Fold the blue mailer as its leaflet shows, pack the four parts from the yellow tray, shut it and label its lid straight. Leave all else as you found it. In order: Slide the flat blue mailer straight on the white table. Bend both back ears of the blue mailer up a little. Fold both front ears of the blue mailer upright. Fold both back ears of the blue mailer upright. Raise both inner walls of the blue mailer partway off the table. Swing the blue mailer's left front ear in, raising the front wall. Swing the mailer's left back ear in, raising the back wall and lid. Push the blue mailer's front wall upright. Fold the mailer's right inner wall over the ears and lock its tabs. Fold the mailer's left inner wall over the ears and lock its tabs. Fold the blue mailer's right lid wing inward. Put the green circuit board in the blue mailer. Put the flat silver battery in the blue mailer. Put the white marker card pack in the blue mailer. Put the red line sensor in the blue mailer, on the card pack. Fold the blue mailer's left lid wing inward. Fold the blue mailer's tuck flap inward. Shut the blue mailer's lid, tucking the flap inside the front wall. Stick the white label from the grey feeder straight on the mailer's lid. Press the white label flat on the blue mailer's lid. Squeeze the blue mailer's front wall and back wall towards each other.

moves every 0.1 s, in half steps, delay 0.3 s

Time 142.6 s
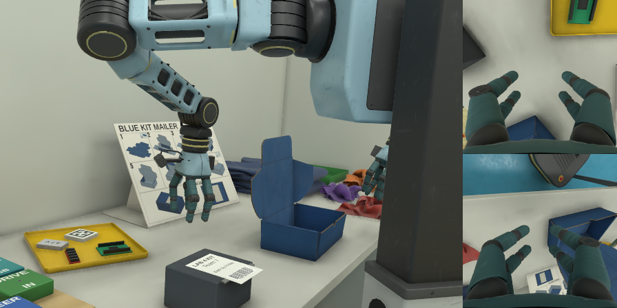C508 R603569566459590485453466419030t519477631i519523631m481523631r481477631e679501522 L480571503495600501445496584065t519541631i519459631m481459631r481541631e449480443

L476494564518394497500e507542519
L476494559517384493500e509548511
L470496551516376490500e511550505
L462500541514368488500e514554496
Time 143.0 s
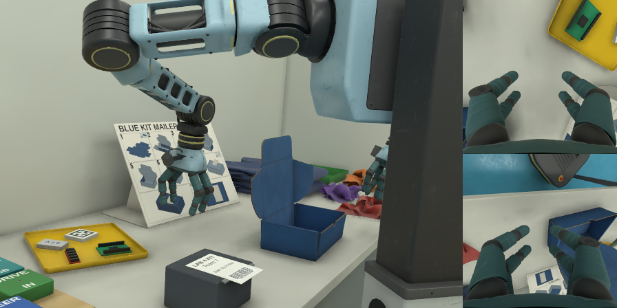C508 R603569566459590485453466419030t519477631i519523631m481523631r481477631e679501522 L476570514492600505411490545065t519541631i519459631m481459631r481541631e449485447

L454504528513364485500e517556486
L443508510511360485500e520554477
L433512492507360483500e521550467
L425516473502362486500e522546461
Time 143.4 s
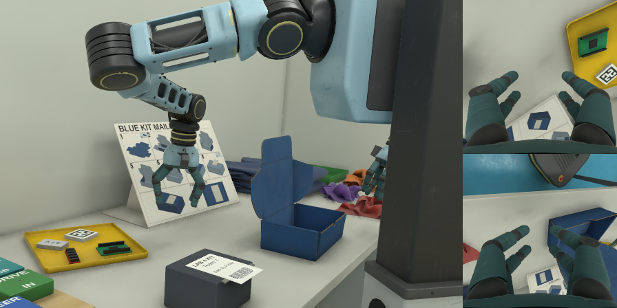C508 R603569566459590485453466419030t519477631i519523631m481523631r481477631e679501522 L471570523493599508404496472065t519541631i519459631m481459631r481541631e451493449

L421518457500368487500e524542457
L421518445497374491500e522534454
L421518436496384493500e522528454
L429516432494398494500e519520458
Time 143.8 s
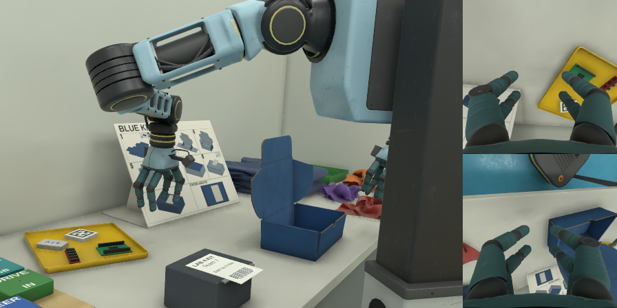C508 R603569566459590485453466419030t519477631i519523631m481523631r481477631e679501522 L459572521497600507455505411065t519541631i519459631m481459631r481541631e454502444

L438512435495414496500e517516463
L450510443494432498500e513510471
L461506455496450501500e510508480
L478502470496468501500
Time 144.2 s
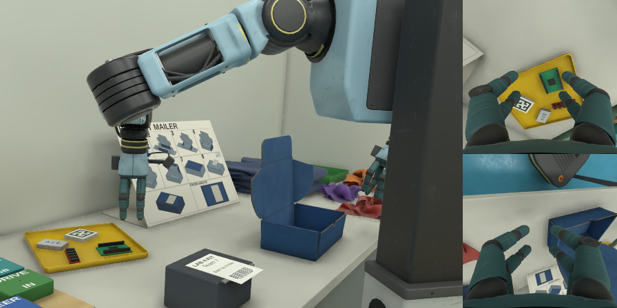C508 R603569566459590485453465419030t519477631i519523631m481523631r481477631e679501522 L446576511500600503521503402065t519541631i519459631m481459631r481541631e458507436

L490500484
hold
hold
L501498498
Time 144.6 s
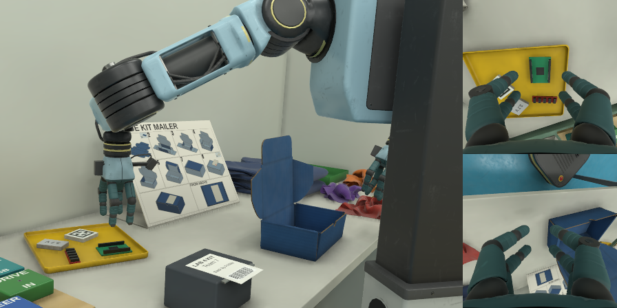C508 R603569566459590485453466419030t519477631i519523631m481523631r481477631e679501522 L440577504501600501549500413065t519541631i519459631m481459631r481541631e460508431

hold
L501504498t500501500i500499500m500499500r500502500
L500530500
L500560500r500501500
L500582500i500499500m500499500
L502586501
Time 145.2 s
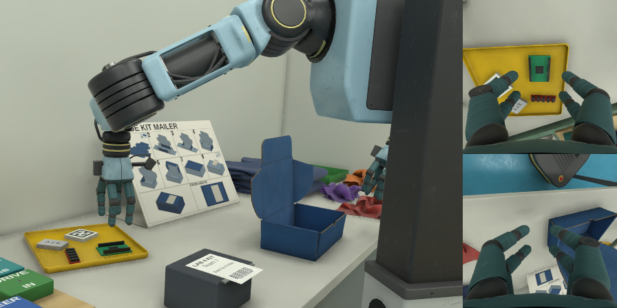C508 R603569566459590485453466419030t519477631i519523631m481523631r481477631e679501522 L439577503500600500550500413066t519541631i519459631m481459631r481541631e460508431

L502568499501500502500
L502544499
hold
hold
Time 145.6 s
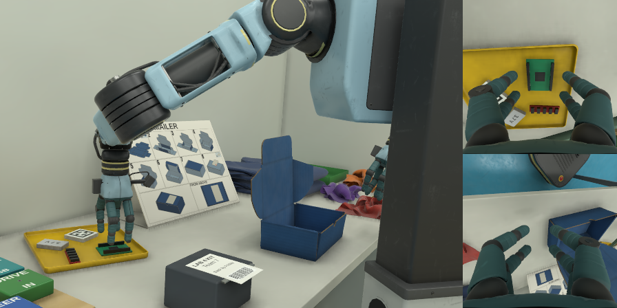C508 R603569566459590486453466419030t519477631i519523631m481523631r481477631e679501522 L439589504501600499550499413067t519542631i519458631m481458631r481542631e463513434

hold
L501500498
hold
Lt500487500i500512500m500512500r500489500
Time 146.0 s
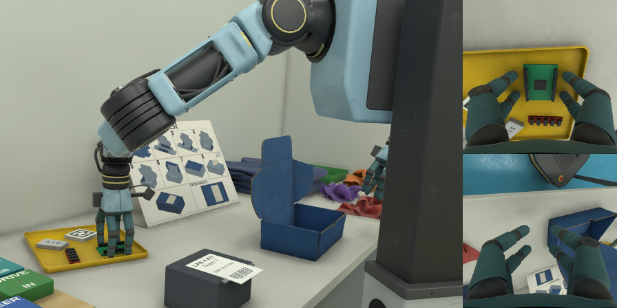C508 R603569566459590486453466419030t519477631i519523631m481523631r481477631e679501522 L439595504500600500550500413067t519542631i519458631m481458631r481542631e464516435

Lr500488500
Lt500488500i500512500m500512500r500488500
Lt500495500i500505500m500505500r500495500
Lt500501500i500500499m500500499r500499500
Lt500495499i500508498m500508498r500492498
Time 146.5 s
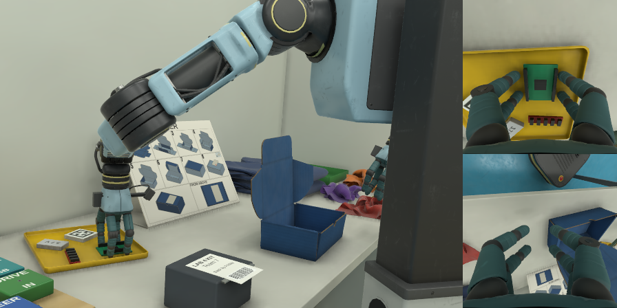C508 R603569566459590485453466419030t519477631i519523631m481523631r481477631e679501522 L439595504499600500550500413051t519532631i519465631m481466631r481535631e464516435

Lt500490498i500516497m500516497r500485497
Lt500485497i500522496m500522495r500479495
L501496498
L502486499
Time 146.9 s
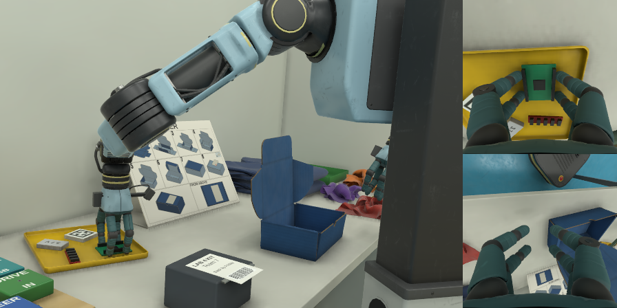C508 R603569566459590485453466419030t519477631i519523631m481523631r481477631e679501522 L439595504500600500550500413046t519530631i519467631m481469631r481531631e464516435

L509462499i500520495
L520428498500504500500
L545416495500510500500
L580430493500518500500
L610454490499524502500
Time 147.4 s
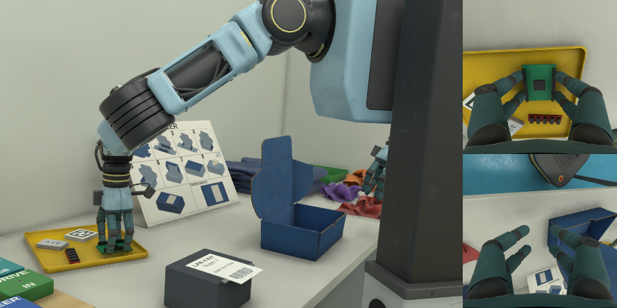C508 R603569566459590485453466419030t519477631i519523631m481523631r481477631e679501522 L440593504500600500550500413044t519529631i519468631m481470631r481530631e464515434

L624470490499528502500
L629476487498530499500
L631480488498530499500
L631480488498530499500
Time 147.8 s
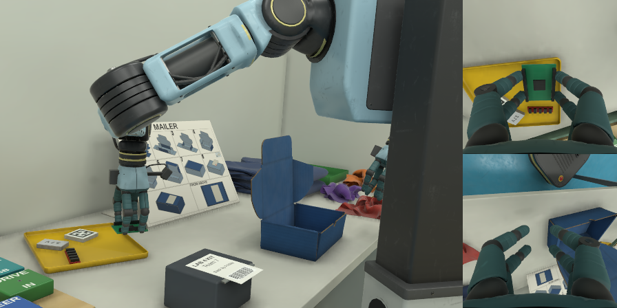C508 R603569566459590485453465419030t519477631i519523631m481523631r481477631e679501522 L450581503498600501542501409044t519529631i519468631m481470631r481530631e462509428

L631480488500530500500
L629478487500530500500
L629478487500530500500
L629482487500528500500
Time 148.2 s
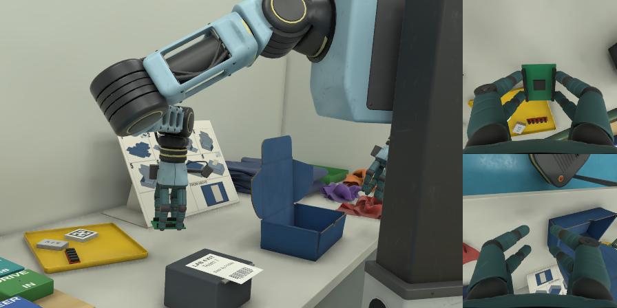C508 R603569566459590485453466419030t519477631i519523631m481523631r481477631e679501522 L472577501497600500526501403044t519529631i519468631m481470631r481530631e462509426

L630486485500528500500
L631490483500530500500
L631492481500530500500
L626492490500530500500
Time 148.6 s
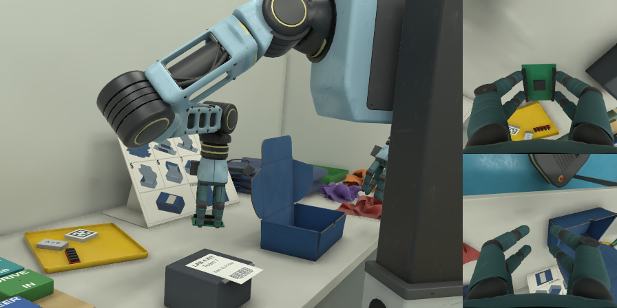C508 R603569566459590485453466419030t519477631i519523631m481523631r481477631e679501522 L494574499496600501508501400044t519529631i519468631m481470631r481530631e465514429

L620494511500532500500
L604496544500532500500
L581496579500532500500
L560496604500530500500
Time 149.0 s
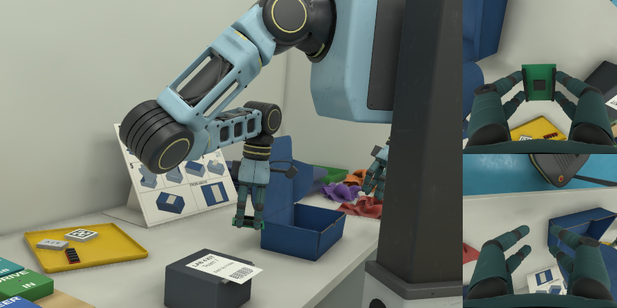C508 R603569566459590485453466419030t519477631i519523631m481523631r481477631e679501522 L516572497495600501491501400044t519529631i519468631m481470631r481530631e473525435

L550496618500530500500
L547498619500530500500
L546502618500530500500
L538522603502526501500
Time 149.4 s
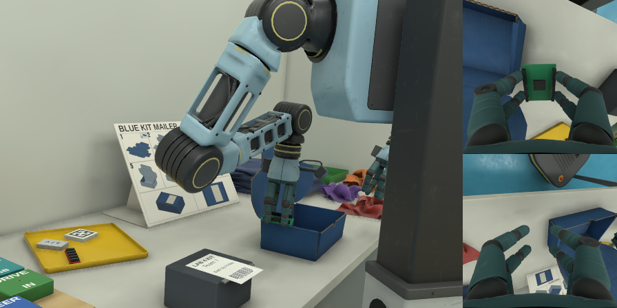C508 R603569567459590485453466419030t519477631i519523631m481523631r481477631e679501522 L532572508494600502472500404044t519529631i519468631m481470631r481530631e485535452

L529558578502518499500
L516594545502510499500
L505616518
L497606503
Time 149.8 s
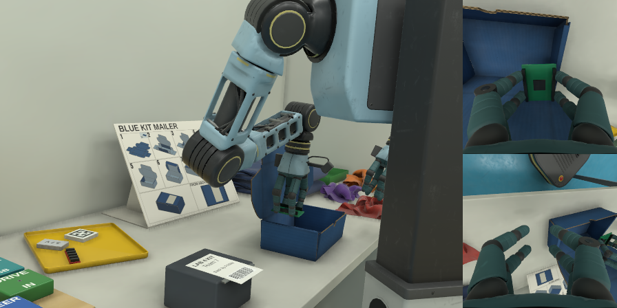C508 R603569567459590485453466419030t519477631i519523631m481523631r481477631e679501522 L540573528494600501456498410044t519529631i519468631m481470631r481530631e494536471

L495576496
L495540494
L497516495
hold
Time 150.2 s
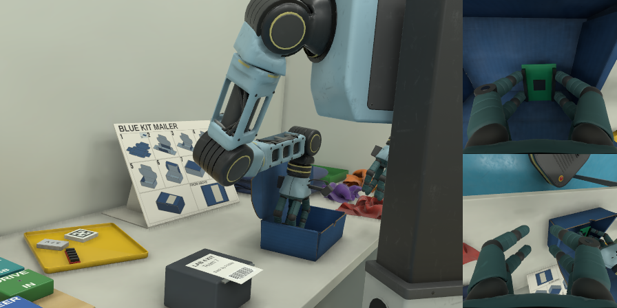C508 R603569566459590485453466419030t519477631i519523631m481523631r481477631e679501522 L542590534493600502452498412044t519529631i519468631m481470631r481530631e498536473

hold
Lt500490498i500516497m500515497r500485497
Lt500497499i500505499m500505499r500495499
Lt500501500i500499500m500499500r500501500
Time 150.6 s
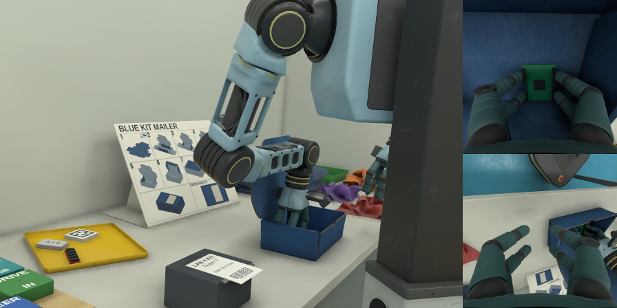C508 R603569567459590485453465419030t519477631i519523631m481523631r481477631e679501522 L542594534494600503452499412044t519529631i519468631m481470631r481530631e498537472

L499502498t500503500i500497500m500497500r500503500
Lt500505500i500495500m500495500r500505500
Lt500510500i500491500m500491500r500509500
Lt500508500i500489500m500494500r500507500
Lt500504500i500489500r500504500
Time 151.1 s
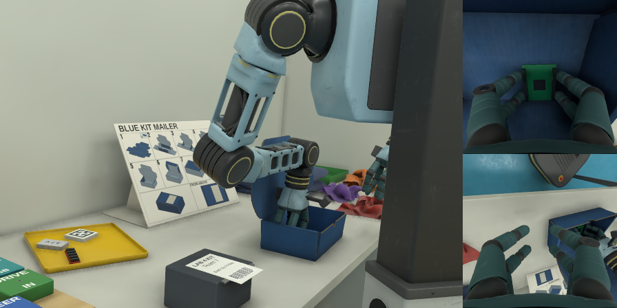C508 R603569566459590485453465419030t519477631i519523631m481523631r481477631e679501522 L542595534494600503452500412049t519532631i519467631m481467631r481533631e498537472

L499494498r500501500
L499456498i500494500
L499414498i500500501
L497382491i500504500
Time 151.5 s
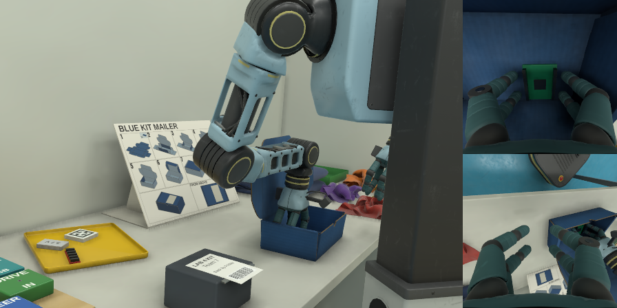C508 R603569567459590485453465419030t519477631i519523631m481523631r481477631e679501522 L542595534494600503452500412066t519540631i519458631m481461631r481540631e498537472

L490380478i500506500
L479410446500496500500
L464448412498494499500
L453480385498492499500
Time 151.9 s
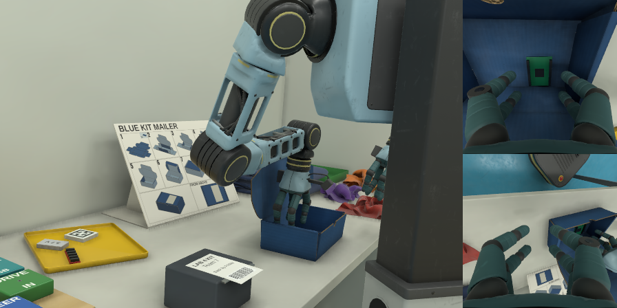C508 R603569567459590485453465419030t519477631i519523631m481523631r481477631e679501522 L542581533495600503452500412066t519540631i519457631m481461631r481540631e497536473

L450494374498492499500
L451500372498492499500
L448502375496492499500
L431502396496490499500
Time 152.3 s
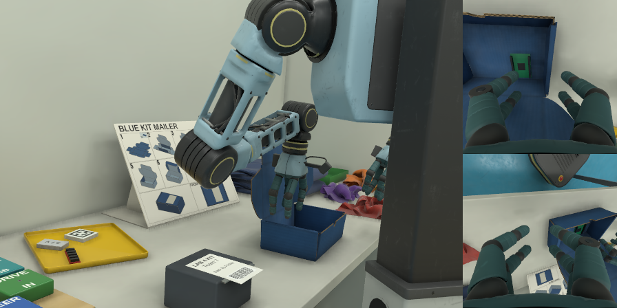C508 R603569567459590485453465419030t519477631i519523631m481523631r481477631e679501522 L536572519495600504455501411063t519540631i519460631m481461631r481540631e490536465

L411502423496490499500
L389504460498490499500
L376504489498492501500
L368504508498492499500
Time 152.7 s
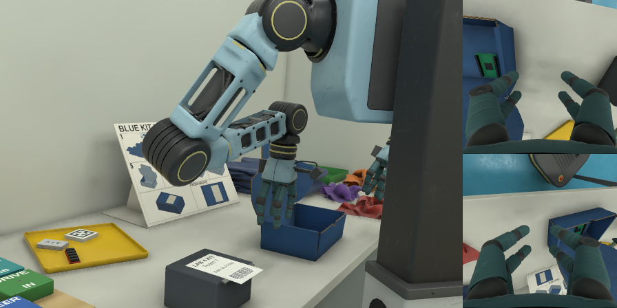C508 R603569566459590485453465419030t519477631i519523631m481523631r481477631e679501522 L527572500496600503460501409063t519540631i519460631m481461631r481540631e478531446

L366504514498492499500
L367504512500490500500
L368504508500490500500
L367504505500492500500
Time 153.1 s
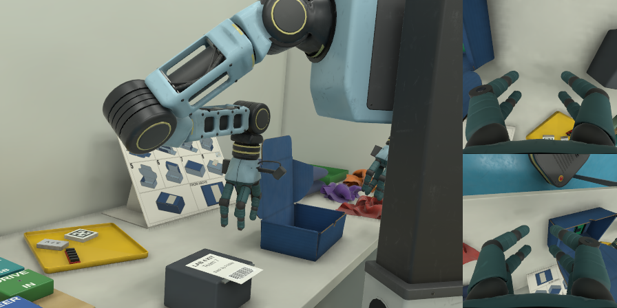C508 R603569566459590485453465419030t519477631i519523631m481523631r481477631e679501522 L506573498497600501464500407063t519540631i519460631m481461631r481540631e464516436

L367504505500492500500
L367504505500492500500
L367502505500492500500
L367502503500492500500
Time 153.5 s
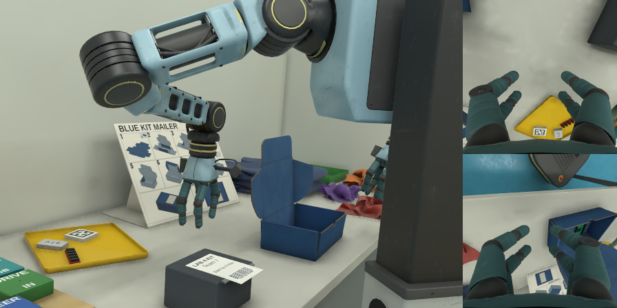C508 R603569566459590485453465419030t519477631i519523631m481523631r481477631e679501522 L483574499498600501469500405063t519540631i519460631m481461631r481540631e455499432

L367502503500492500500
L367502503502492501500
L367504503500492500500
L365504503499492502500
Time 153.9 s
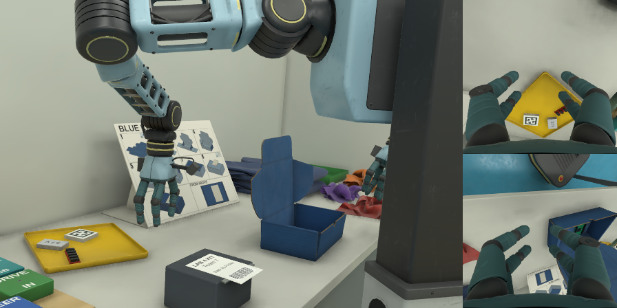C508 R603569566459590485453465419030t519477631i519523631m481523631r481477631e679501522 L460575501499600500474500404063t519540631i519460631m481461631r481540631e450482435

L368504502500490500500
L370506502499490502500
L372506503499492502500
L373506505499492502500
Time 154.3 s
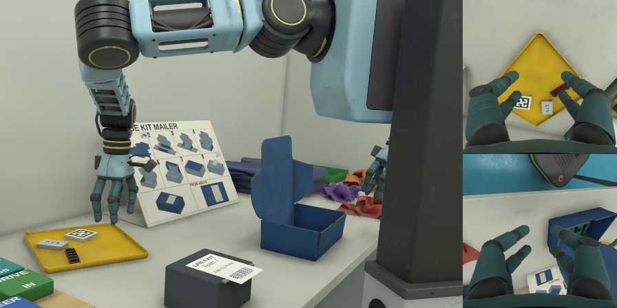C508 R603569566459590485453466419030t519477631i519523631m481523631r481477631e679501522 L437575502499600500478500402063t519540631i519460631m481461631r481540631e451485434

L381506506498492501500
L419504505
L461502503
hold
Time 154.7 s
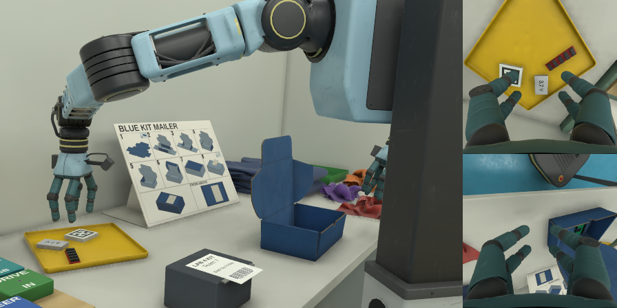C508 R603569566459590486453466419030t519477631i519523631m481523631r481477631e679501522 L414576503500600501484501401063t519540631i519460631m481461631r481540631e453498439

hold
hold
hold
L502500501
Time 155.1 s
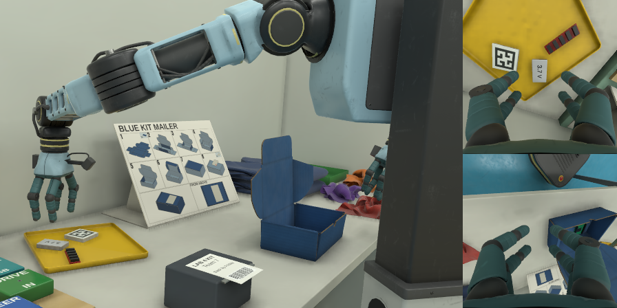C508 R603569566459590486453466419030t519477631i519523631m481523631r481477631e679501522 L406577503500600500486500401063t519540631i519460631m481461631r481540631e455503447

L502516501t500495500i500505500m500505500r500495500
L502546499
L502572499t500495500i500505500m500505500r500495500
L502586499t500498500
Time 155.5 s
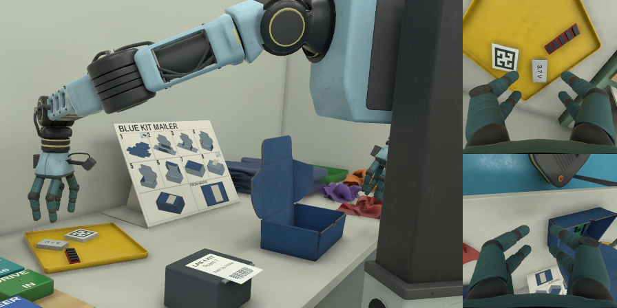C508 R603569566459590485453466419030t519477631i519523631m481523631r481477631e679501522 L406577503499600500485499401063t519539631i519460631m481461631r481540631e455503447

L502578501t500495499i500508499m500508499r500492499
L502558499t500498500i500504500m500504500r500496500
L502532499t500494500i500509499m500509499r500491499
Lt500501500i500498500m500497500r500502500
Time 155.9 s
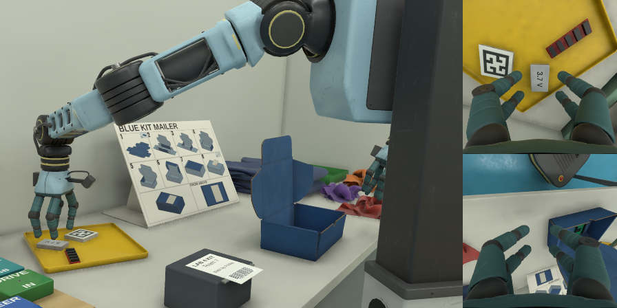C508 R603569566459590486453466419030t519477631i519523631m481523631r481477631e679501522 L406589503500600499486500401052t519534631i519466631m481466631r481534631e457508451

Lt500502500
hold
hold
hold
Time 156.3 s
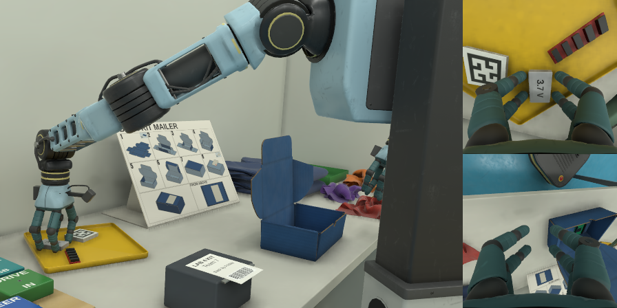C508 R603569566459590486453466419030t519477631i519523631m481523631r481477631e679501522 L406595503500600500486499401044t519531631i519471631m481471631r481529631e459511456

Lt500488500i500512500m500512500r500488500
hold
Lt500489500i500511500m500512500r500488500
Lt500499499i500504499m500503499r500497499
Lt500494498i500511497m500510497r500490497
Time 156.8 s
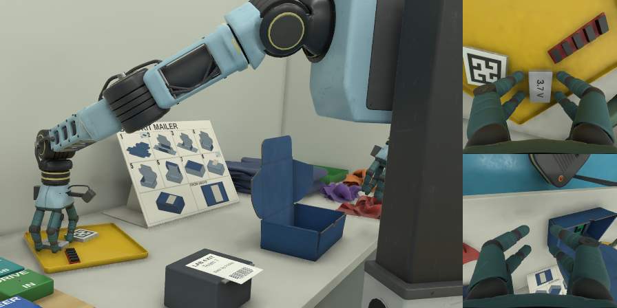C508 R603569566459590485453466419030t519477631i519523631m481523631r481477631e679501522 L406595503499600500485500401044t519530631i519470631m481469631r481530631e459511456

Lt500489496i500519494m500518494r500482494
L501494498i500519494m500518494r500482494
L501486498
L509460499
L522426496
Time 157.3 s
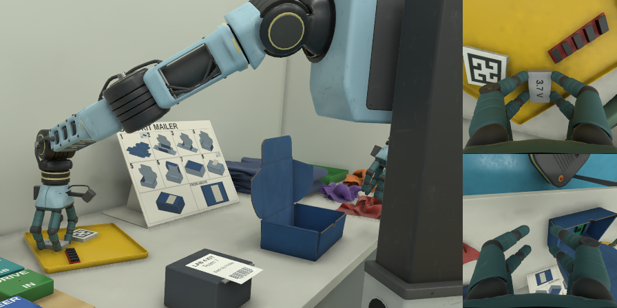C508 R603569566459590485453466419030t519477631i519523631m481523631r481477631e679501522 L406595503500600500486500401031t519523630i519476631m481476631r481523631e459511456

L552416495502502501500
L588432493502504501500
L619460492501508498500e479434425
L636476491501508498500e483432440
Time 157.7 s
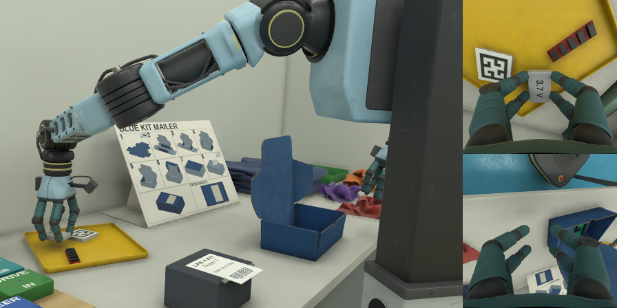C508 R603569567459590485453465419030t519477631i519523631m481523631r481477631e679501522 L408587503499600500486499401031t519523630i519476631m481476631r481523631e458509451

L641484491499508498500e483430459
L643486491501508498500e487436475
L643486491501508496500e487438488
L643484491501508496500e490450499
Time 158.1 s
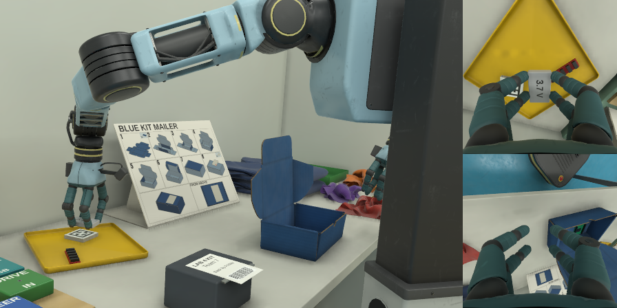C508 R603569566459590485453465419030t519477631i519523631m481523631r481477631e679501522 L426580502497600500482500402031t519523630i519476631m481476631r481523631e454498437

L641484491501508496500
L640484493501508498500
L639484490501508498500
L638484492501508498500
